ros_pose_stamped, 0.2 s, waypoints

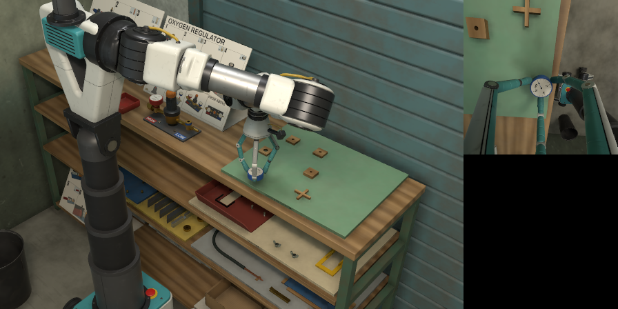R 356 -289 895, 0 0 -100, -89 45 0, 46, tips 0 -28 200, 26 16 200, -26 15 200. Base. Camera -761 -1120 1971, 62 52 -59, 64 -77 1
pose: {position: {x: 0.3561, y: -0.2887, z: 0.8950}, orientation: {x: 0.523, y: -0.852, z: 0.000, w: 0.001}}
gripper: {position: 0.0462}
thumb: {thumb_x: 0.0000, thumb_y: -0.0282, thumb_z: 0.1999}
index: {index_x: 0.0262, index_y: 0.0155, index_z: 0.1997}
middle: {middle_x: -0.0259, middle_y: 0.0149, middle_z: 0.1998}
base: {forward: 0.0000, left: 0.0000, turn_left: 0.000}

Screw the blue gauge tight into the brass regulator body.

pose: {position: {x: 0.3559, y: -0.2887, z: 0.8949}, orientation: {x: 0.523, y: -0.852, z: -0.001, w: 0.001}}
gripper: {position: 0.0294}
thumb: {thumb_x: 0.0000, thumb_y: -0.0193, thumb_z: 0.1969}
index: {index_x: 0.0143, index_y: 0.0085, index_z: 0.1957}
middle: {middle_x: -0.0139, middle_y: 0.0080, middle_z: 0.1958}
base: {forward: -0.0001, left: 0.0001, turn_left: 0.000}
